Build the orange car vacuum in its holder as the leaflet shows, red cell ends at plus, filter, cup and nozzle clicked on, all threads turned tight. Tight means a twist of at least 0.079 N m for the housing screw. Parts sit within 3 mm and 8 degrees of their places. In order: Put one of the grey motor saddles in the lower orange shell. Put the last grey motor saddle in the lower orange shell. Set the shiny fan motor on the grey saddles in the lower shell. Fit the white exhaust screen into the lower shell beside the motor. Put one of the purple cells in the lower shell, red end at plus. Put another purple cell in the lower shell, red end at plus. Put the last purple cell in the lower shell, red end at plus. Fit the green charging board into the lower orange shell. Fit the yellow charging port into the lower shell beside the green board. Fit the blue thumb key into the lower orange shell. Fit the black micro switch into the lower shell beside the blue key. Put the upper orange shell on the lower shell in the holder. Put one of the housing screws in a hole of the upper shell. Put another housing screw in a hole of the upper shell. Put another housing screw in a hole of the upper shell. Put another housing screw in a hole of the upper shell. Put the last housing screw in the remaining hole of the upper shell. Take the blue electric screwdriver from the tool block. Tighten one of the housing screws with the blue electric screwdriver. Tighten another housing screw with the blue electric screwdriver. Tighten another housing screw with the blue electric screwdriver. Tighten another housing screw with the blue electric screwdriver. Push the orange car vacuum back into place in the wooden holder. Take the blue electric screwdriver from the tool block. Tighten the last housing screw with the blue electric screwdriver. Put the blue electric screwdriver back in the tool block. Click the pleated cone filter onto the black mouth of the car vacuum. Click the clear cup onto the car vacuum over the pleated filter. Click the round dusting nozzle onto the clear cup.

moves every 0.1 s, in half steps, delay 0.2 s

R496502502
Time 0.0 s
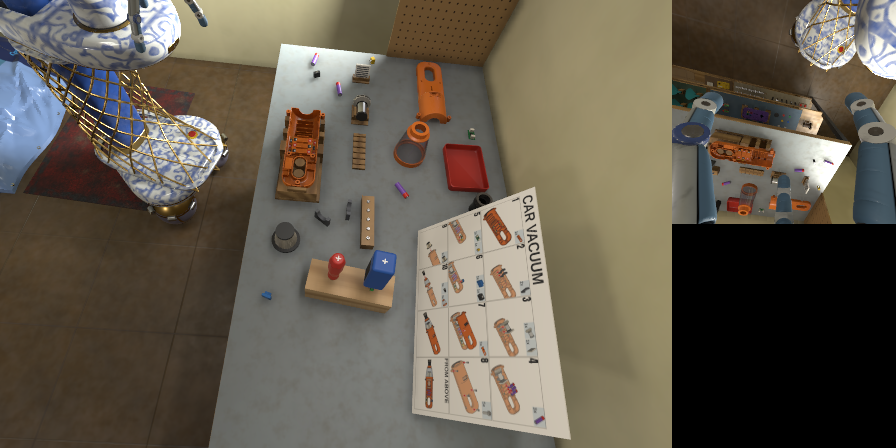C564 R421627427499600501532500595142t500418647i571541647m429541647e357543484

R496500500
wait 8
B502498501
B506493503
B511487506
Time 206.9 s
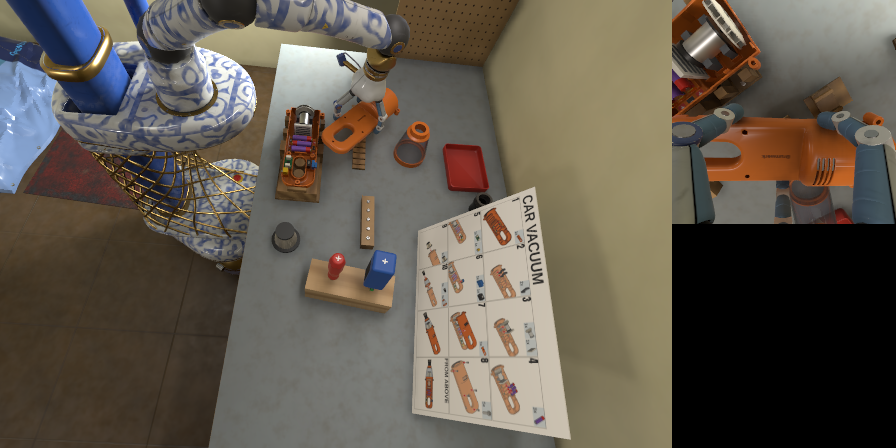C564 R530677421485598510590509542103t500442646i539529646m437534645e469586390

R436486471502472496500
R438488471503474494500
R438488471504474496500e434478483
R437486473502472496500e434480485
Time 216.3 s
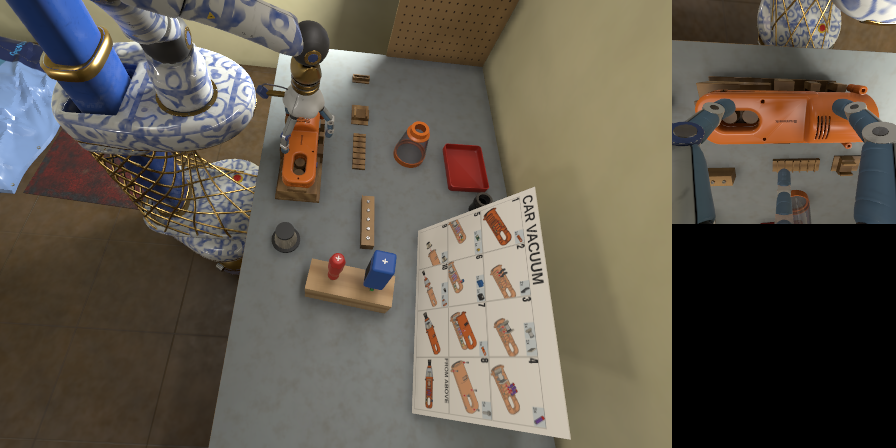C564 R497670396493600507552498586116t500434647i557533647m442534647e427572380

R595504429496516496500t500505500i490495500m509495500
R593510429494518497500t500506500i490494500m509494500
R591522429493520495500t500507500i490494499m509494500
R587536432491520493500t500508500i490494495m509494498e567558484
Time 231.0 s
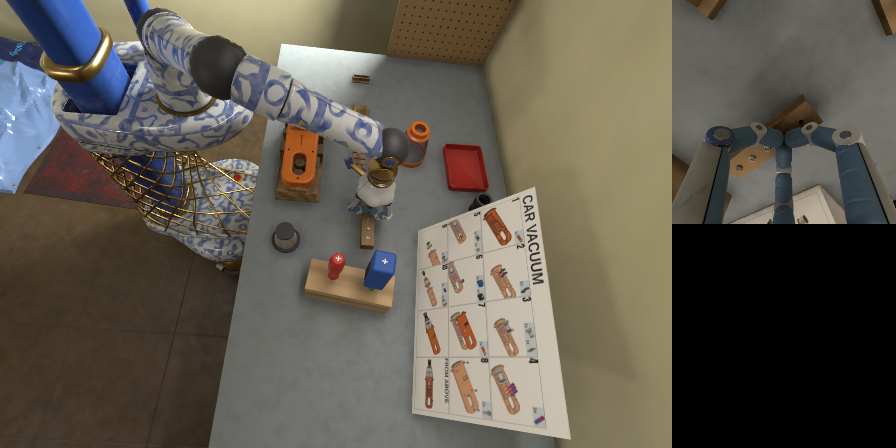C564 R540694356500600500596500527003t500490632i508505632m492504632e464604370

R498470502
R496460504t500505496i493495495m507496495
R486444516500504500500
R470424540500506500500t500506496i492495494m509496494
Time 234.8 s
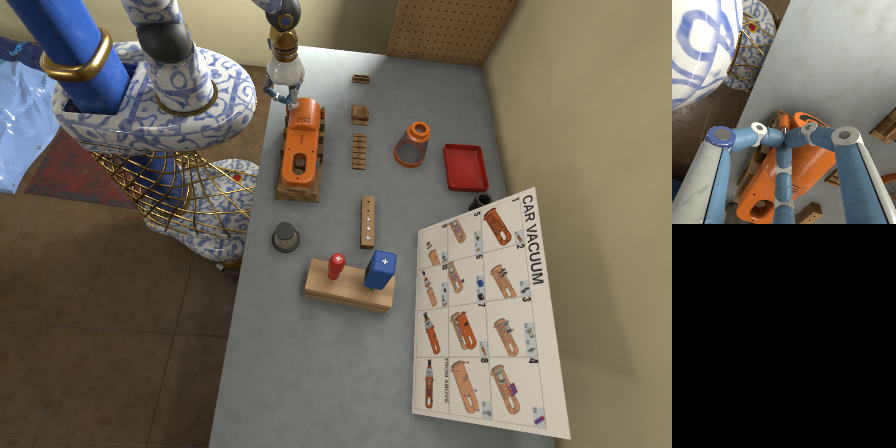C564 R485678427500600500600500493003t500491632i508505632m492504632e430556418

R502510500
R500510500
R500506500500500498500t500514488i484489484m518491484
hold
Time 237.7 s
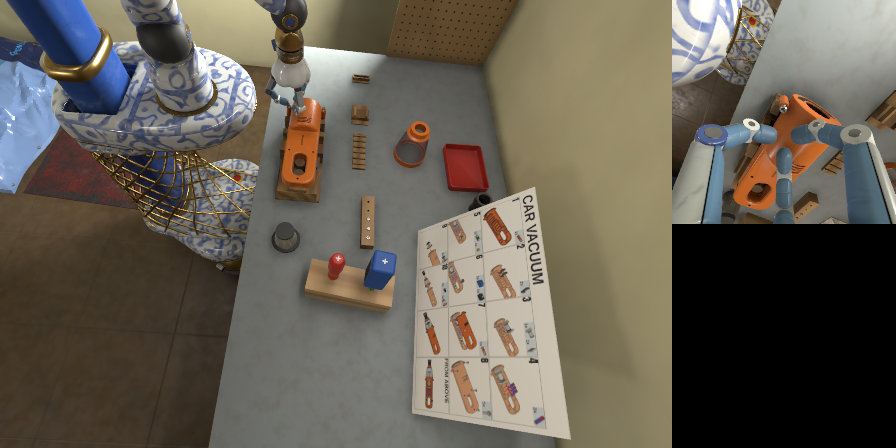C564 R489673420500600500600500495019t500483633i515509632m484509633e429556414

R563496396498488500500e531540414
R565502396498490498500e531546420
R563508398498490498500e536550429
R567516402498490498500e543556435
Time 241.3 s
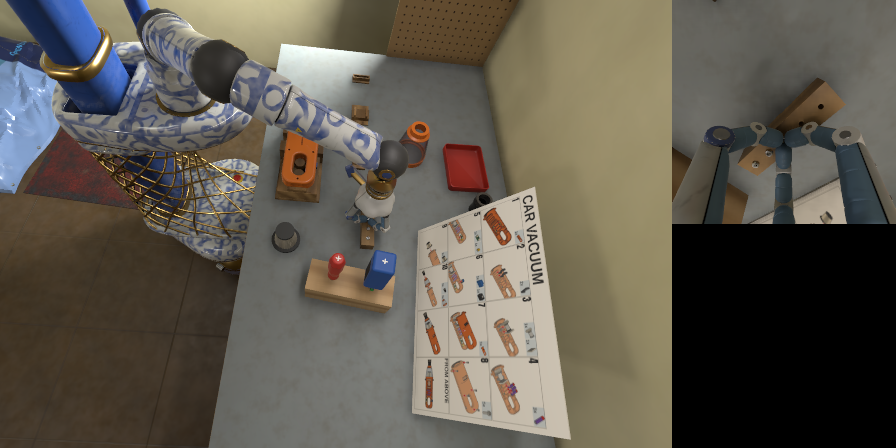C564 R539695350500600500598500518004t500490632i508505632m491505632e464606370

R500484500
R500478500i496498497m504498497
R500476500t500503498i495497496m505497496
R498474502t500504498m506497496e494492499
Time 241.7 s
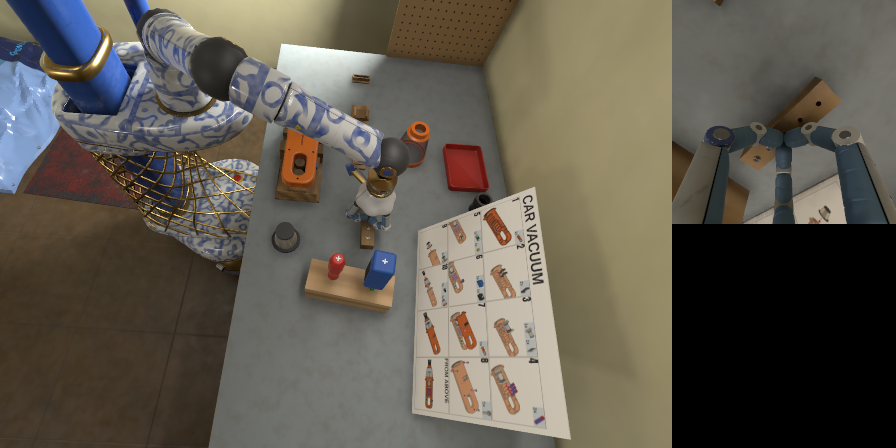C564 R539693350500600500598500518003t500490632i508505632m491505632e464605370

R494466505t500504497i494496495m507496495
R487460513t500505497i493496495
R465458542t500505496i492496494m508495494
R441460569t500506496i491495494
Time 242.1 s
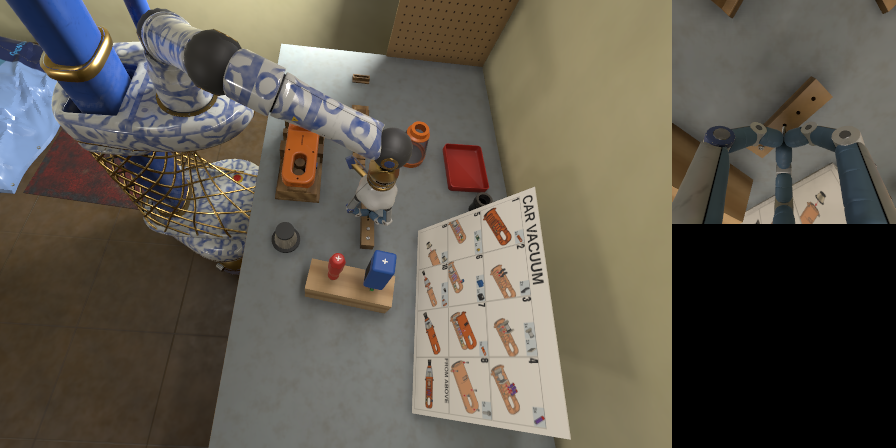C564 R538686350500600500598500518003t500490632i508504632m492505632e462602370

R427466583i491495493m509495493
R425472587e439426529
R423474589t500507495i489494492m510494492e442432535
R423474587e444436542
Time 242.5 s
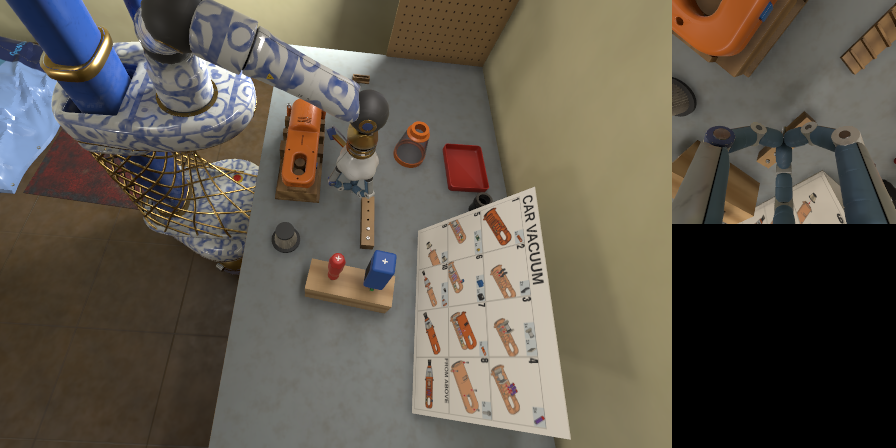C564 R526678365501600499598499518003t500490632i508504632m492505632e452586375

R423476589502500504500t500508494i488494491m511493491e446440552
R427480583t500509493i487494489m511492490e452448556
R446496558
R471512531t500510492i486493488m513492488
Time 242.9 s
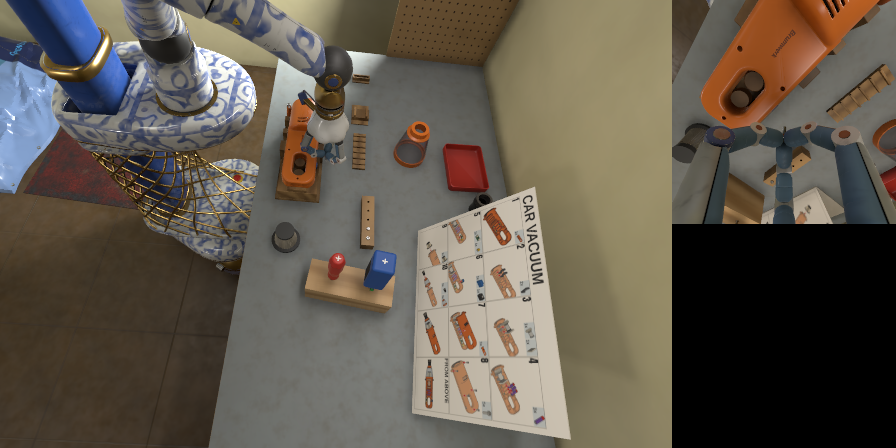C564 R509673384501600499598499518003t500490632i508504632m492505632e439571384

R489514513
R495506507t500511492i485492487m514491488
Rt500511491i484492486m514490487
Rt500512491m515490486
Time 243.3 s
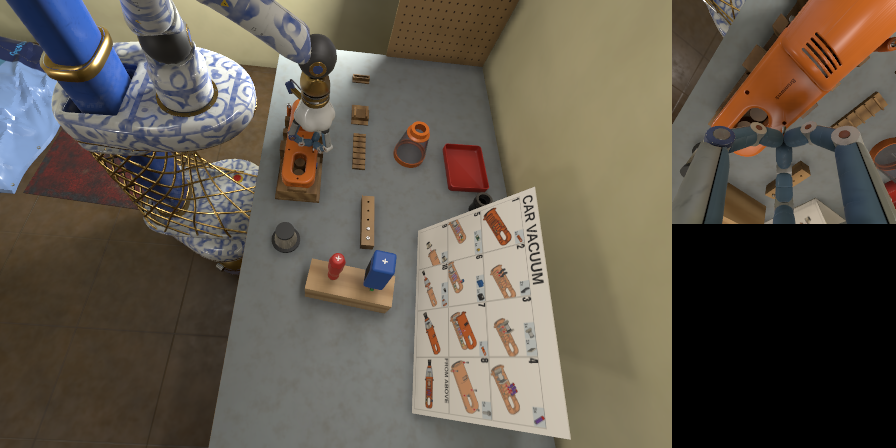C564 R503674390500600500598500518003t500490632i508504632m492505632e435567390

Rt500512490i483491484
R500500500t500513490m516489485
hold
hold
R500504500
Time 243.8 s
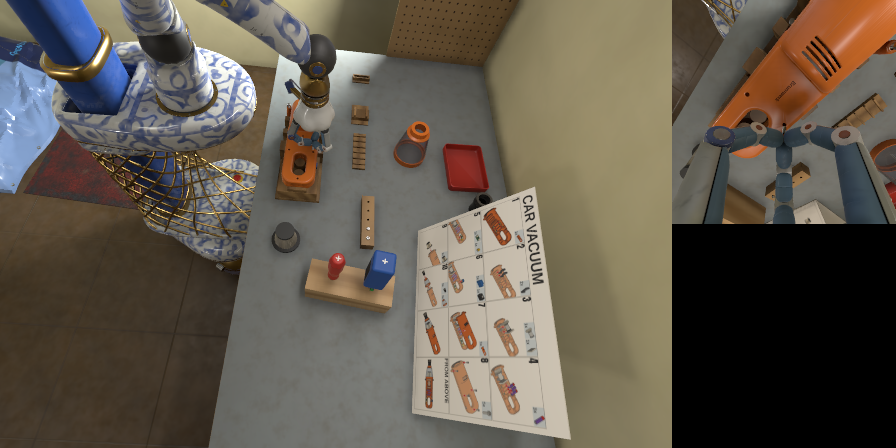C564 R503674390500600500598500518003t500490632i508504632m492505632e435567390

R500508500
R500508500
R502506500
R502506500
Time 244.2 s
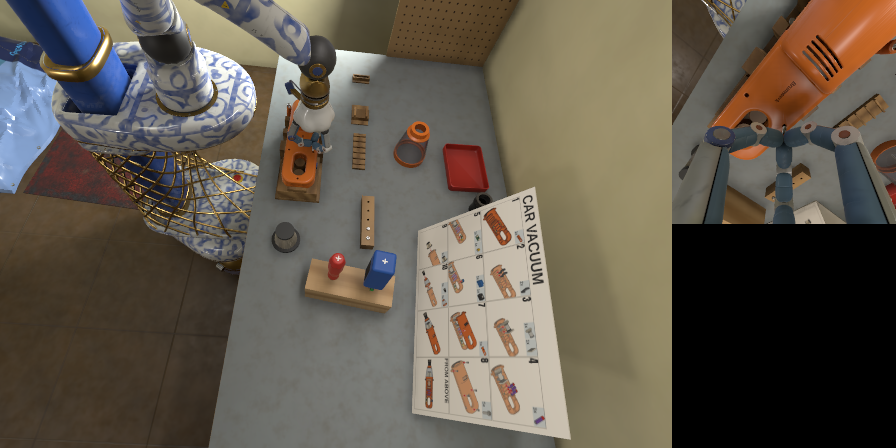C564 R503675390500600500598500518003t500490632i508504632m492505632e435567390

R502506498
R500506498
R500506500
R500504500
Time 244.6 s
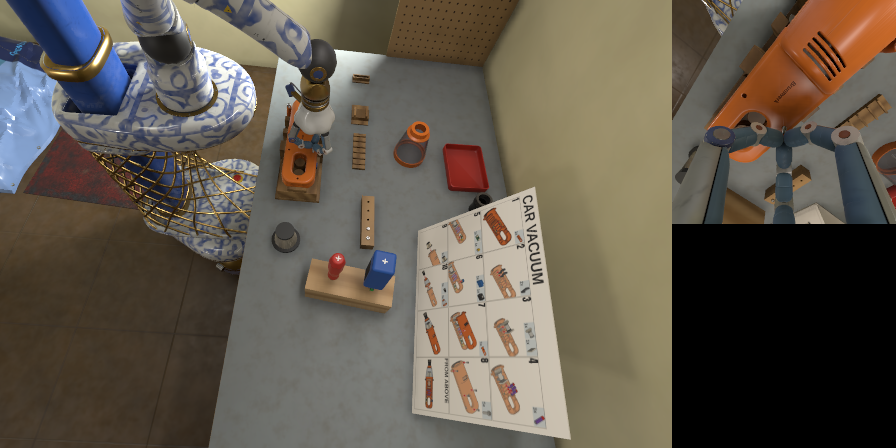C564 R503677390500600500598500518003t500490632i508504632m492505632e436568389

hold
hold
R500504500
R502508500
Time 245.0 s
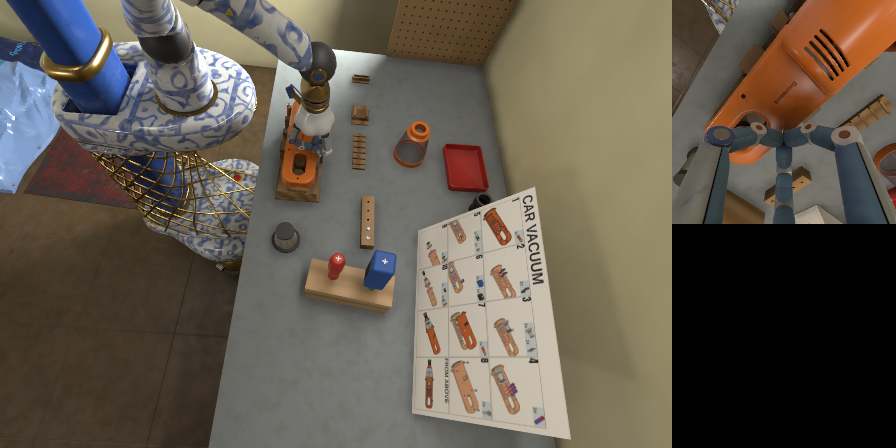C564 R503678390500600500598500518003t500490632i508504632m492505632e436568388

R502510500
R502508500
R500506500
hold
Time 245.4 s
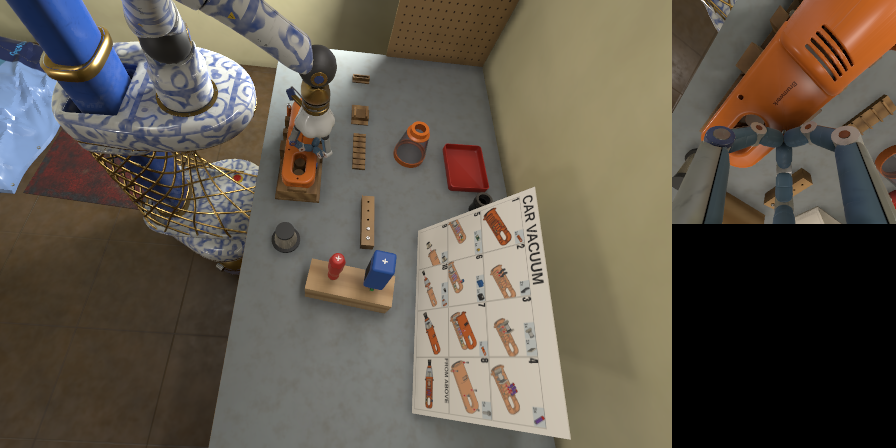C564 R503679390500600500598500518003t500490632i508504632m492505632e437569388

Ri482492484m515489485
hold
hold
Rt500510492i486494488m512491489
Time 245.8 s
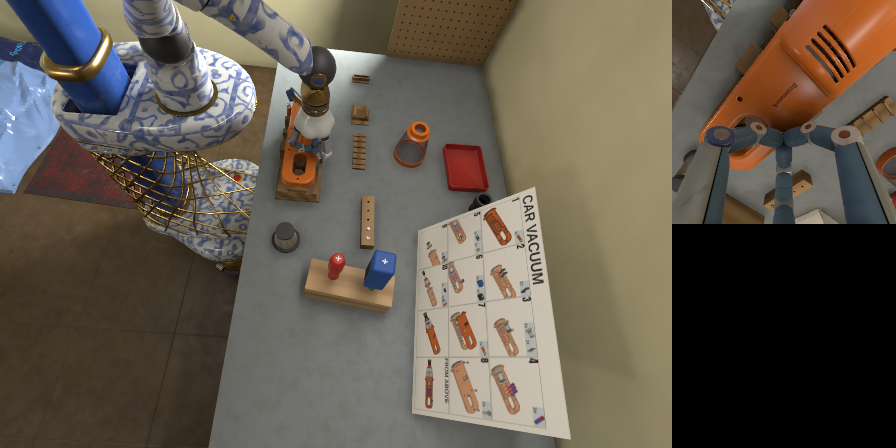C564 R503680390500600500598500518003t500490632i509504632m492504632e438569388

Rt500504498i495498497m504497497
Rt500499500i501500500m499500500
Rt500498500i501501500m499501500
Rt500497500i502501500m498501500
Rt500497500i503502500m497502500
Rt500495500i506504500m494504500
hold
Rt500497500
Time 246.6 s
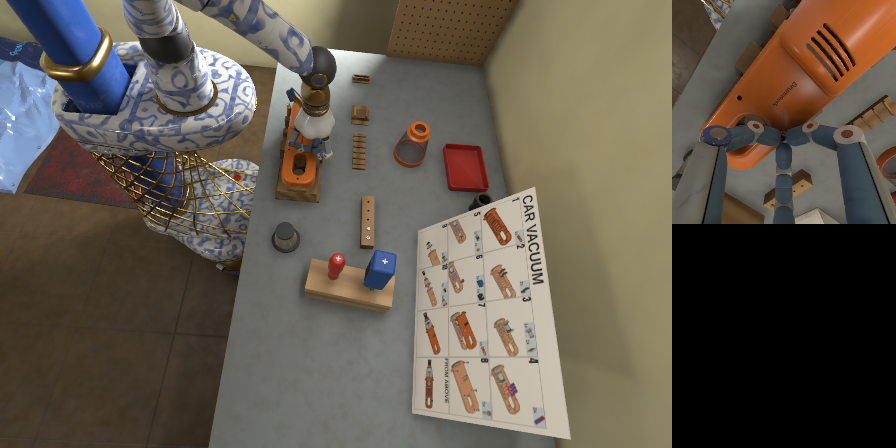C564 R503680390500600500598500518008t500487632i511505632m490506632e438569388

Rm498501501
R500498500
R500494500
R502490498
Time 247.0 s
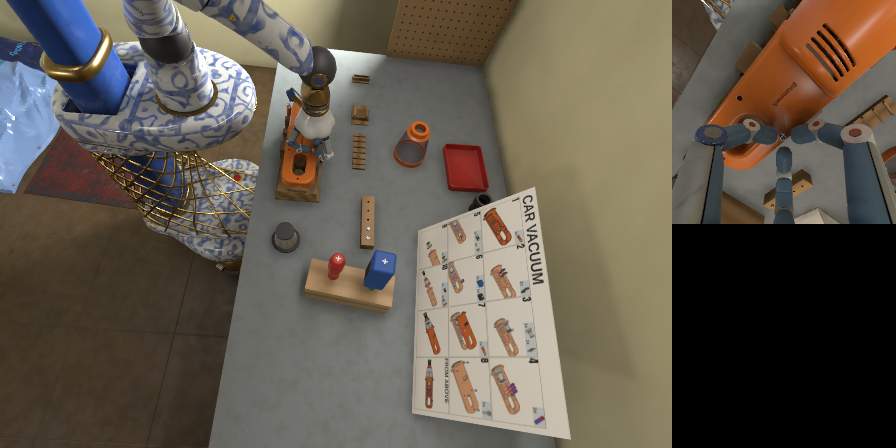C564 R503680390500600500598500518018t500483632i515508632m485509632e438569388

R505482493
R512476485
R526486465
R542500443
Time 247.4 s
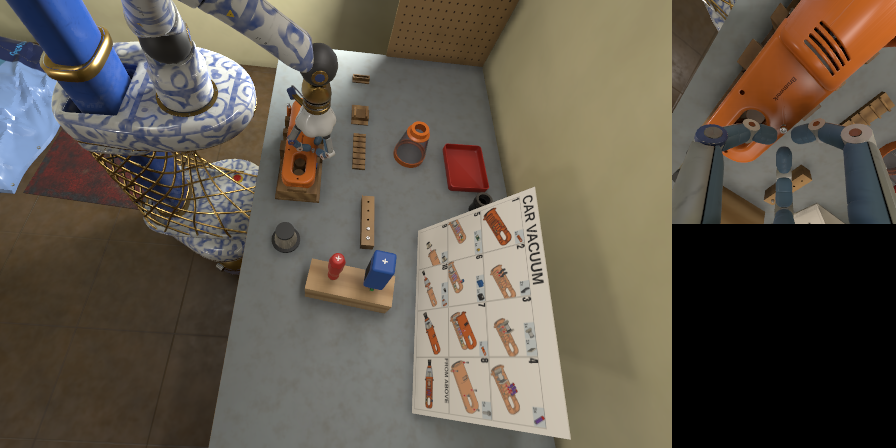C564 R504677389500600500598500518018t500483632i515508632m485509633e437568388

R558514425e534550448
R567522412e544562443
R570528406498498498500e550568448
R572528405
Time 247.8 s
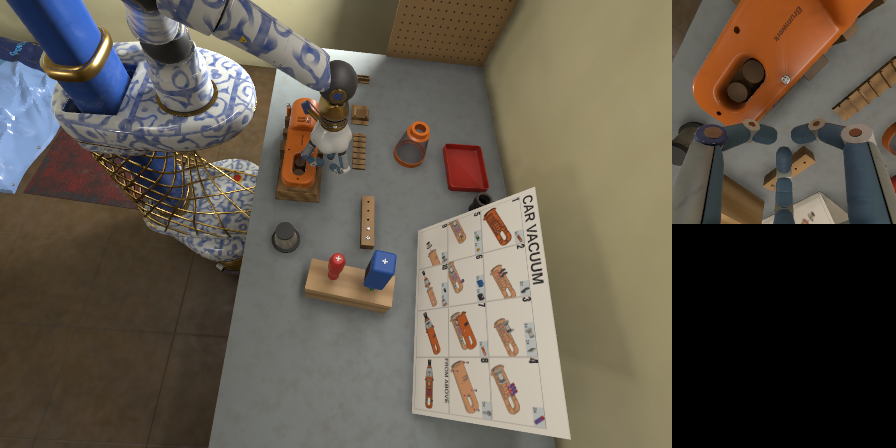C564 R515678376499600501598500518018t500483632i515508632m485509633e441575381

R572528405
R570528410
R560530421
R547532436
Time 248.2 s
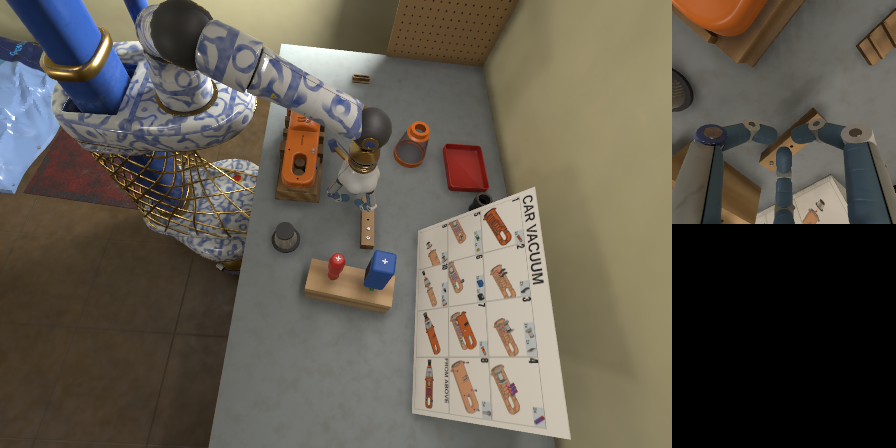C564 R530684355499600501598501519018t500483632i515508632m485509633e454591371

R530534460
R514532482
R507522493
R502514498
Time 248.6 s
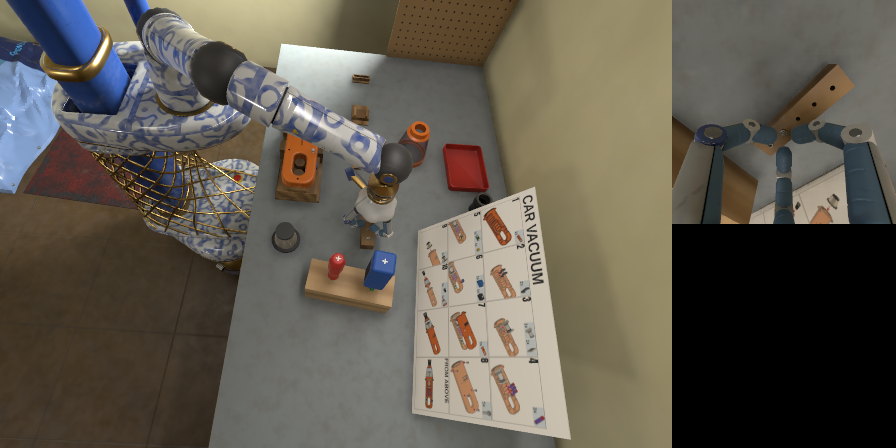C564 R539691344499600501598501518018t500483632i515508632m485509633e464606369

R500510500
R500508500
R500508500
R500508500
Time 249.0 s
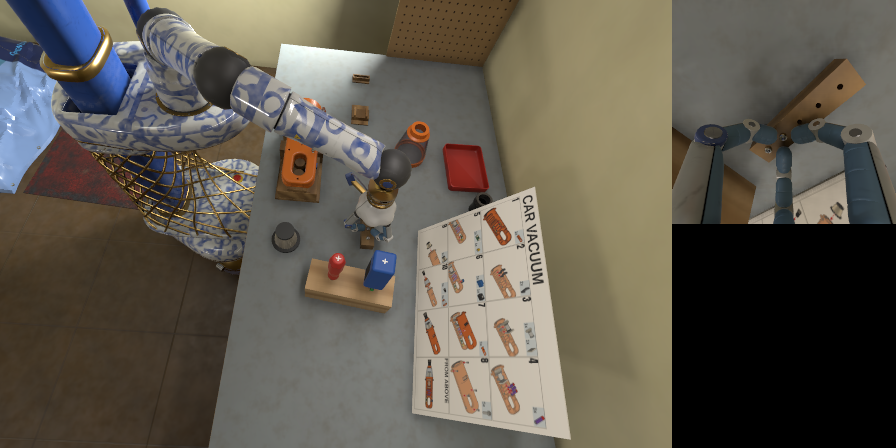C564 R539695343500600500598500518018t500483632i515508632m485509633e465608369

hold
hold
Rt500505500i496498500m504498500
hold
Ri496498501
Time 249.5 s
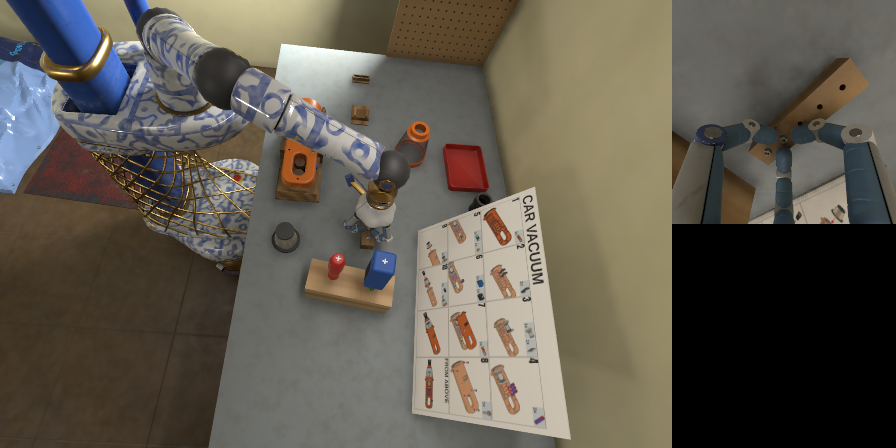C564 R539695343500600500598500518018t500483632i515508632m485509632e465608369

Rt500504501i496498501m504498501
Ri496498501m504498501
Rt500504500i496498500m504498500
Rt500499500i496498500m500499500
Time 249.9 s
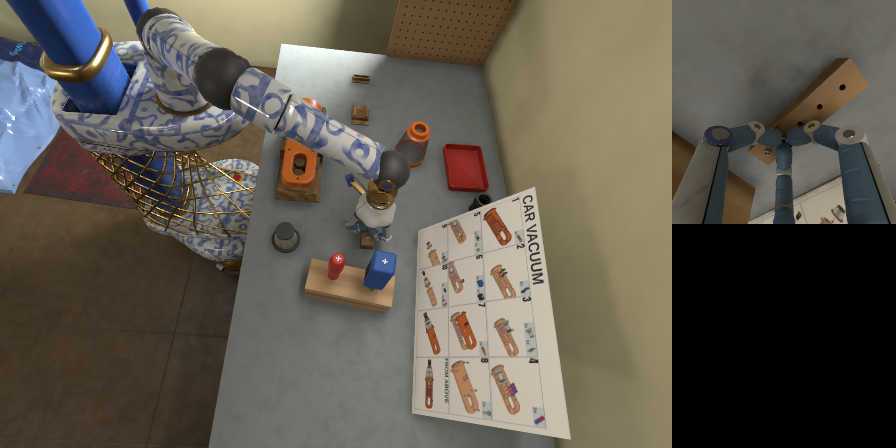C564 R539695343500600500598500518007t500489632i510506632m490506633e465608369

Rt500502498i496498497m504497497
Rt500503497m505497496
Rt500504498
hold
Rt500503499
R500500500
R500492500
R500486500
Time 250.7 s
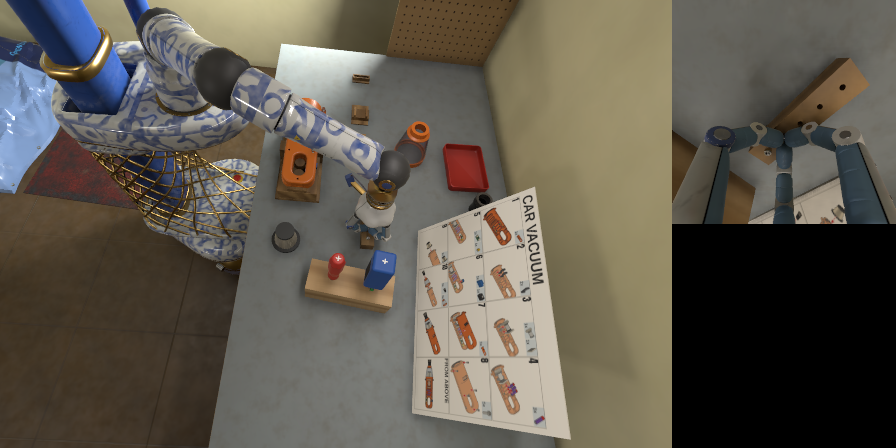C564 R539695343500600500598500518004t500490632i509505632m491505632e465608369

R500480500t500503498i496497497
R500478500
R500476500t500504497i494497496m506496496e494496499
R496470502
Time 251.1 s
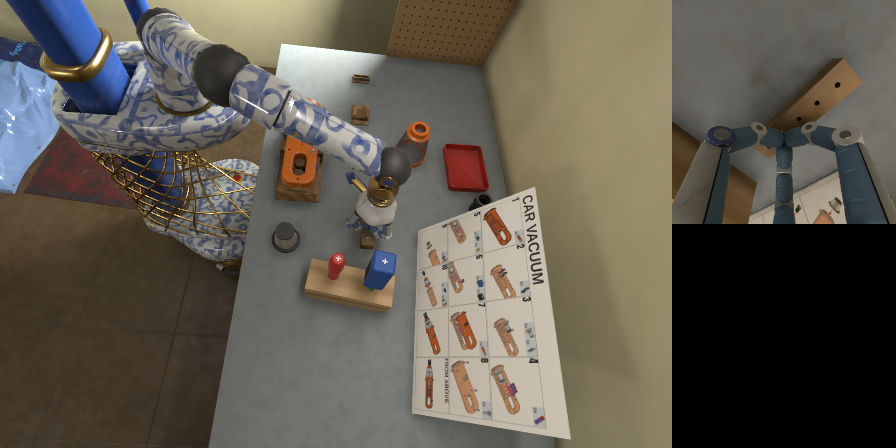C564 R539692343500600500598500518003t500491632i509505632m492505632e465607369

R491462505t500505497i493496495m507495495
R470454519t500506496i492496494m508495494
R434454542
R410458558t500507495i491495493m509494493
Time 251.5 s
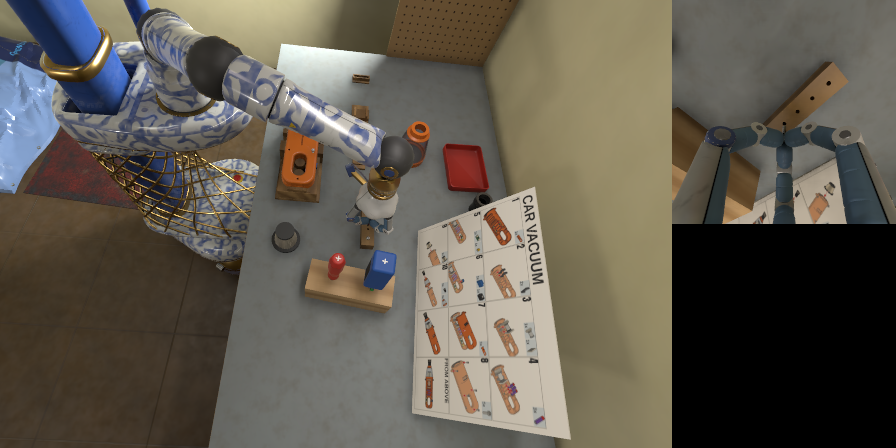C564 R538685344500600500598500518003t500491632i509505632m492505632e463604369

R401464570i490494492m509493492e412412522
R404470577
R411472583t500508494i488494491m511493491
R418474592
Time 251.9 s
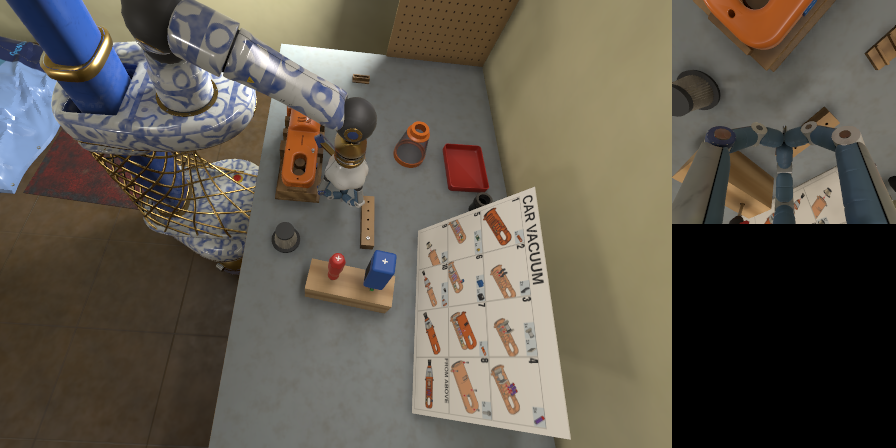C564 R519676357501600499598499519003t500491632i509504632m492505632e446585372

R422478597t500510493i487493490m512492490e445438563
R423484599e449446568
R420494596t500510492i486493488m513491488
R432506574
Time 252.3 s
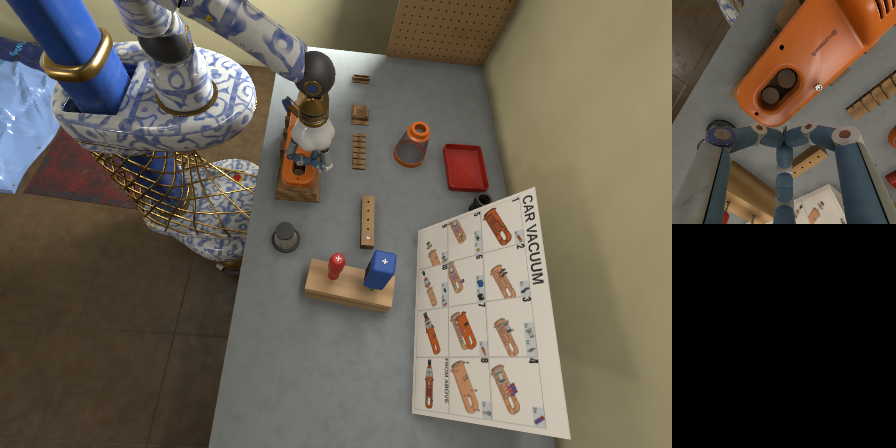C564 R501671377501600498598499519003t500491632i509504632m492505632e432569385

R457520545t500511491i484492487m514490487
R480522520504500504500
R493514507t500512490i483492486m515489486
R496506502t500513490i483491485m516489485
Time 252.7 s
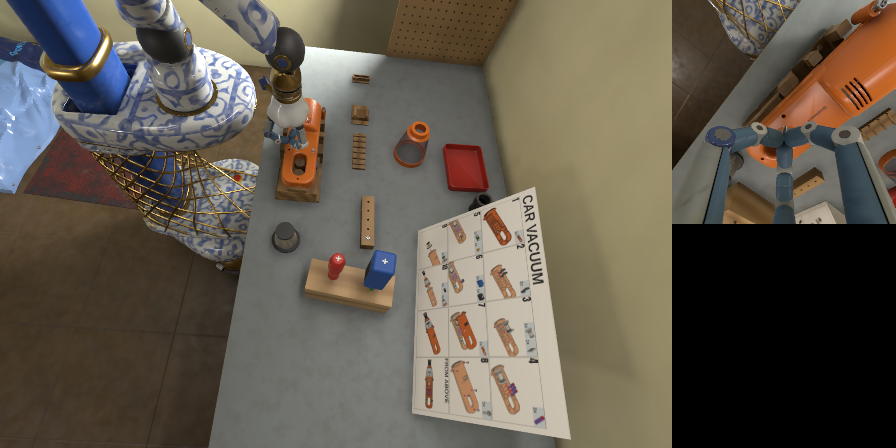C564 R489673390501600499598499519003t500491632i509504632m492505632e424560399

hold
Rt500514489i482491484m516488484
hold
hold
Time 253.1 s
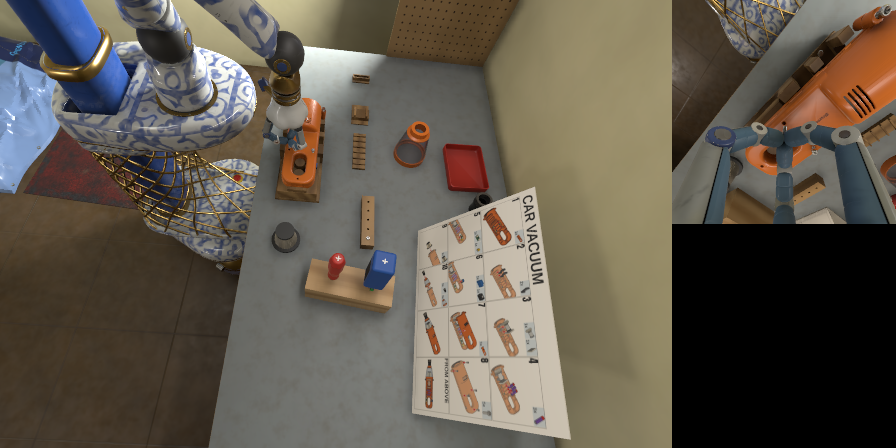C564 R488674391500600500598500519003t500491632i509504632m492505632e425561398

R496504500
R494508501
R498508500
R502506500
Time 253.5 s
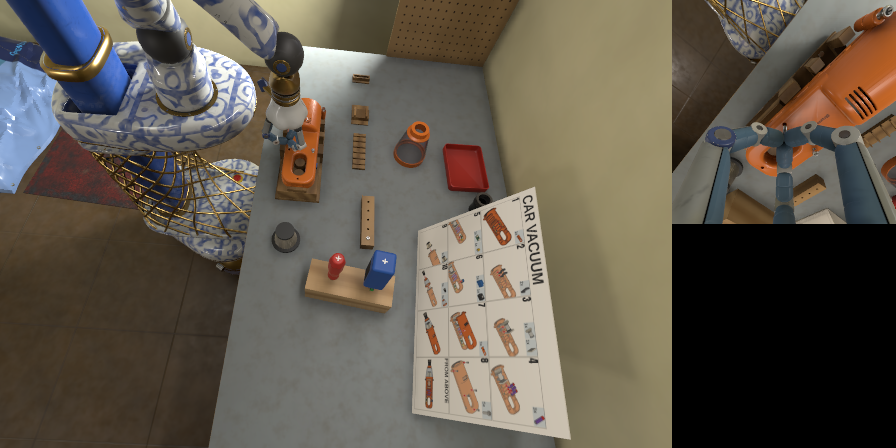C564 R487675391500600500598500519003t500491632i509504632m492505632e425561398

R502506498
R502506498
R502506498
R500506500
